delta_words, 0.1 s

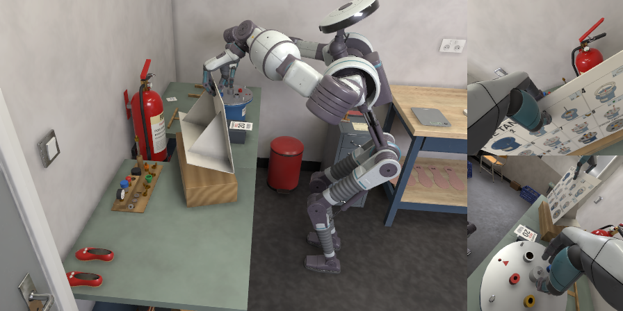R 7 789 1879, -3 100 -3, -18 -3 -98, 45, tips 21 25 153, 30 90 154, 6 91 155. L -57 599 1344, -5 100 -2, 97 5 22, 0, tips 22 -45 153, 31 -62 155, 5 -64 154. Base. Camera 1006, 2 56 83, 100 -3 0

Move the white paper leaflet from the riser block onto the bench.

R up 1 tipaway 0 close 1t500500500i500501500m500500500 L right 4 up 25 near 43 tipaway 0t502481493i499513495m501507497 B500500500
